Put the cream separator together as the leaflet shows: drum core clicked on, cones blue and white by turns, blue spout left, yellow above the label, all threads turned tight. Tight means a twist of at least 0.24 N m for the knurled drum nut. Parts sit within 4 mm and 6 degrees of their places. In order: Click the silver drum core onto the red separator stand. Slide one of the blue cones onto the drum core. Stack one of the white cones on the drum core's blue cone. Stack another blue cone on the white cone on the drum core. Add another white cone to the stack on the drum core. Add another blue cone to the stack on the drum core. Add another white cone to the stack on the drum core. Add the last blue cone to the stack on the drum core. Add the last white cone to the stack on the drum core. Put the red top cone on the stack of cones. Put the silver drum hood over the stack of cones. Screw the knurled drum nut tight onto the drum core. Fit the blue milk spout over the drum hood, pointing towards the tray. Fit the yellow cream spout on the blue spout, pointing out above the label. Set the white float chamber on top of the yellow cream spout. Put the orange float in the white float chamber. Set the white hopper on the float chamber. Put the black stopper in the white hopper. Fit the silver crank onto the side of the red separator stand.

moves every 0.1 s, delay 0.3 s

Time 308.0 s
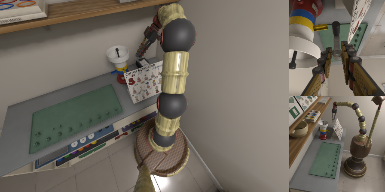C558 R492616419443577471545500411020e529546335

R491525521
R488536526
R486542528
R486544527
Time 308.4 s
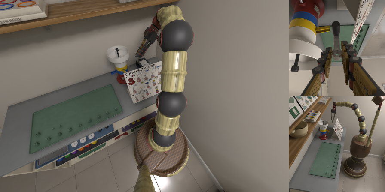C558 R491620423443577471546500411020e528548338

R486545526
R486545526
R485545526501500500500
R484545526
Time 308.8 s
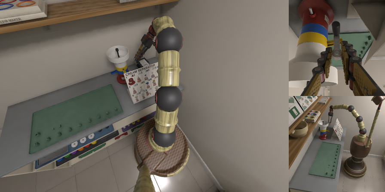C558 R485638434443576470546500411020e527559351

R484544525
R484540523
R487529518
R491520511
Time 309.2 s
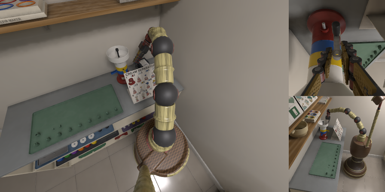C558 R479658446443577470547499412020e524574364

R495519504
R497524499
R498529498500500501500
R499530499
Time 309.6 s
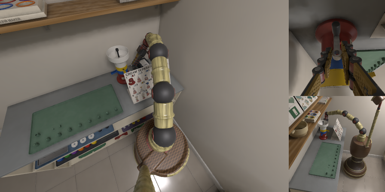C558 R475670453443577470546500411020e521586372

R500524499
R500516498
R500506498
hold
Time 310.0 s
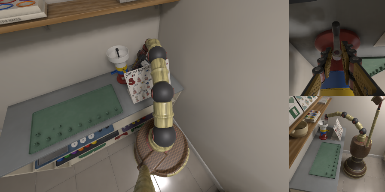C558 R474683453442576470546500411020e521592375

hold
hold
hold
hold
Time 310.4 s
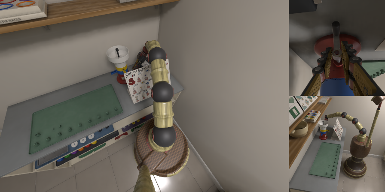C558 R474686453442576470546500411020e521594376

R501497498
R502497498
hold
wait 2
R496498496
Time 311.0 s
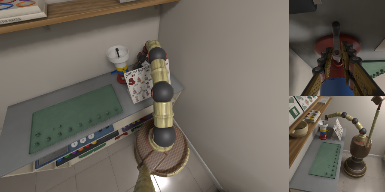C558 R474686453442576470546500411020e521594376

R493498493
R491498492
R493498493500500499500
R495498496
hold
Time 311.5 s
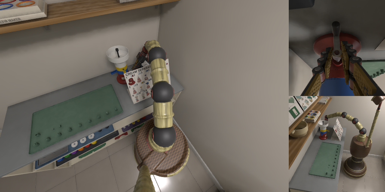C558 R473686452442576470546500411020e520593375

hold
hold
R496498496
R491498494
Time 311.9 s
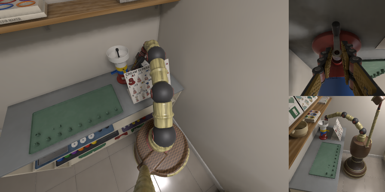C558 R471686451443577470546500411020e519592375

R488498492
R489498493
R494499495
R494499495500500501500
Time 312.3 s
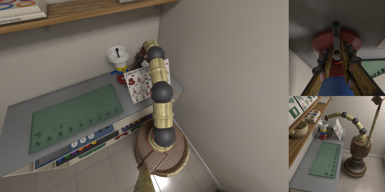C558 R469686450443577470546500411020e518591374

hold
hold
R497499497
R498499498500499501528
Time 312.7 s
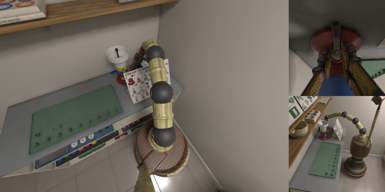C558 R467686449443577471545500411020e516590373

R499499498
hold
hold
hold
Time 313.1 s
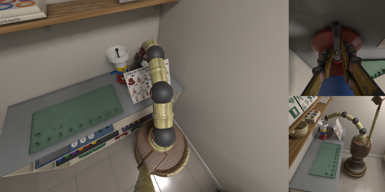C558 R468686449443577471546501411020e517590373

hold
hold
hold
hold
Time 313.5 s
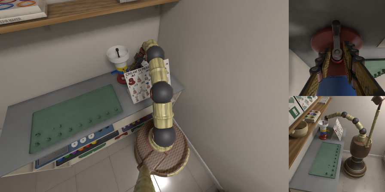C558 R467686449443577471546501411031e517590373

hold
R500497499
R504492501
R509486503
R514479504
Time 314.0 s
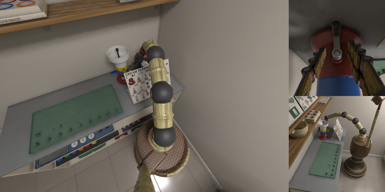C558 R468686449443577471546501411048e517590373

R517475502500500500522
R519471493
R518470482
R518470472
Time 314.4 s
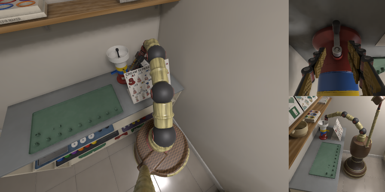C558 R471682451443576471546501411048e519589373

R517471469
R513478474
R508485482
R503493491
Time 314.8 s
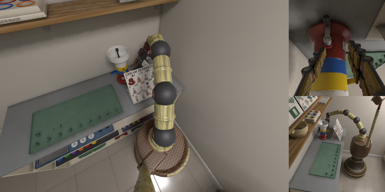C558 R478670445442577471546501411049e523579366

R501496496
hold
hold
hold
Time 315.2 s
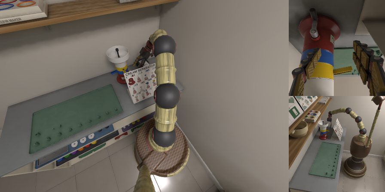C558 R482664438442577471546501411070e525570361

hold
hold
hold
hold
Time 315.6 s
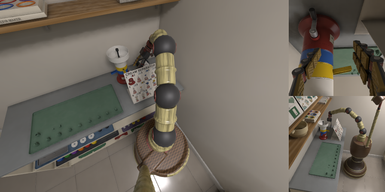C558 R482664437443577471546501411070e525570360

hold
hold
hold
hold
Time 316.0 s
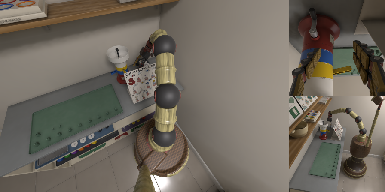C558 R482664437443577471546501411070e525570360

hold
hold
hold
hold
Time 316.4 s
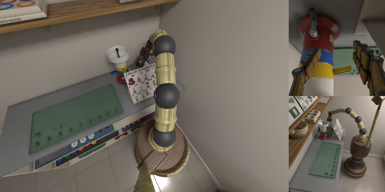C558 R482664437443577471546501411070e525570360

done
